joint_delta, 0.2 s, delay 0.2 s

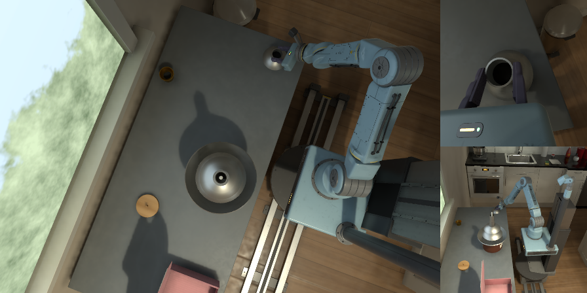R joints 75 43 19 116 102 36 11, 433 -424 804, 79 -14 -60, -18 -98 -1, 44. Torso joints 412. Base. Camera 492 143 1950, 3 -10 -99, -94 -33 0

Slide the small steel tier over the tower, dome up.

R507453516514442487578491 B500500500
